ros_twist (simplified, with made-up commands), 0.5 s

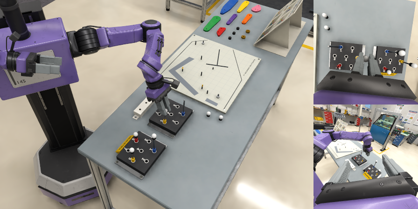R 302 107 1195, 22 94 -25, 91 -11 40, 94. L 441 459 960, 31 18 -93, 52 -86 1, 17. Base. Camera 1157 154 1869, -62 23 -75, 36 93 0

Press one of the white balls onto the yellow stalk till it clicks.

right_twist: {linear: {x: 0.000, y: 0.000, z: 0.000}, angular: {x: 0.00, y: 0.00, z: 0.00}}
right_gripper: {position: 0.094}
left_twist: {linear: {x: -0.049, y: 0.017, z: -0.055}, angular: {x: 0.00, y: -0.01, z: 0.07}}
left_gripper: {position: 0.000}
cmd_vel: {linear: {x: 0.000, y: 0.000}, angular: {z: 0.000}}
